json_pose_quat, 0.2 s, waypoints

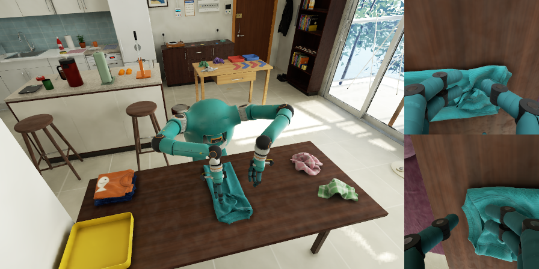R 650 -104 112, 42 -1 -91, -91 8 -42, 34, tips 0 -26 145, 12 26 147, -12 25 147. L 600 95 121, 13 -17 -98, 99 -8 15, 24, tips 0 21 145, 12 -20 146, -12 -20 146. Base. Camera 1280 -283 959, -81 14 -58, 20 98 -5
{"right": {"position": [0.650, -0.104, 0.112], "rotation": [0.153, -0.661, 0.719, -0.148], "gripper": 0.034, "thumb": [0.000, -0.026, 0.145], "index": [0.012, 0.026, 0.147], "middle": [-0.012, 0.025, 0.147]}, "left": {"position": [0.600, 0.095, 0.121], "rotation": [0.108, 0.736, 0.669, -0.007], "gripper": 0.024, "thumb": [0.000, 0.021, 0.145], "index": [0.012, -0.020, 0.146], "middle": [-0.012, -0.020, 0.146]}, "base": [0.000, 0.000, 0.000]}

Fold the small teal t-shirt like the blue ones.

{"right": {"position": [0.650, -0.109, 0.114], "rotation": [0.136, -0.663, 0.724, -0.134], "middle": [-0.012, 0.026, 0.147]}, "left": {"thumb": [0.000, 0.022, 0.145]}}
